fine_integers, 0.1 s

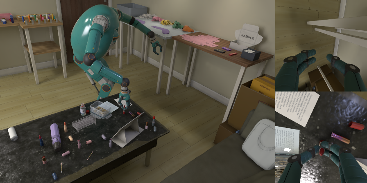R 332 -500 467, 0 2 -100, 94 -33 0, 3, tips 0 -12 145, 12 8 146, -12 9 146. L 560 413 632, 46 19 -87, 67 56 48, 27, tips 0 23 145, 12 -21 146, -12 -21 146. Base. Camera 548 -1840 1438, -8 85 -51, 99 13 6
33156,-49991,46670,-25563,-18053,-214,317,0,-1175,14456,1152,821,14601,-1151,882,14570,56050,41319,63223,12104,24573,5467,2720,0,2292,14546,1152,-2138,14610,-1152,-2138,14610,0,0,0

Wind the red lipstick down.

33188,-49766,46370,-29253,-10924,-166,0,0,-739,14241,1152,608,14511,-1151,524,14435,56057,41309,63225,12105,24575,5471,2786,0,2359,14488,1152,-2175,14621,-1152,-2175,14620,4,-5,-2
